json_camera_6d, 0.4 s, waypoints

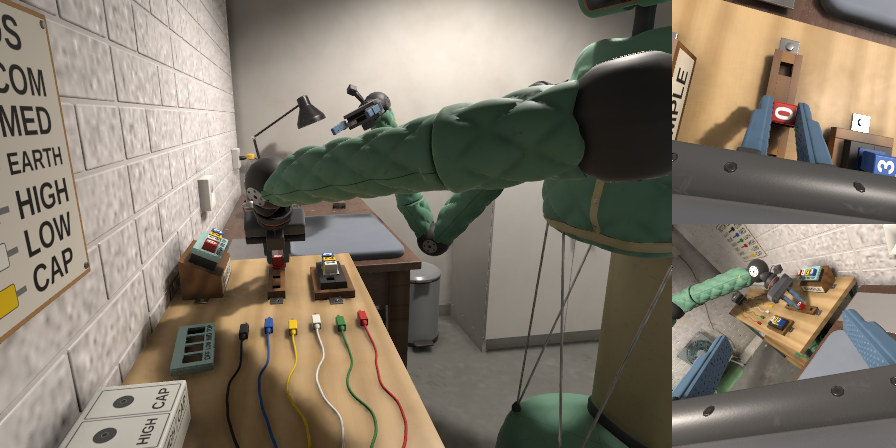R 44 -290 1206, -43 45 -78, -78 26 57, 110. L -120 66 869, -5 65 76, 99 -6 11, 23. Base. Camera 320, -2 -97 -25
{"right": {"position": [0.044, -0.290, 1.206], "rotation": [-0.463, -0.853, -0.239, -0.777, 0.261, 0.573], "gripper": 0.110}, "left": {"position": [-0.120, 0.066, 0.869], "rotation": [-0.117, -0.755, 0.645, 0.992, -0.059, 0.112], "gripper": 0.023}, "base": [0.000, 0.000, 0.000]}

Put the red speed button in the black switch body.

{"right": {"position": [0.044, -0.290, 1.206], "rotation": [-0.463, -0.853, -0.239, -0.777, 0.262, 0.573], "gripper": 0.110}, "left": {"position": [-0.111, 0.024, 0.850], "rotation": [-0.117, -0.755, 0.645, 0.992, -0.058, 0.112], "gripper": 0.000}, "base": [0.000, 0.000, 0.000]}
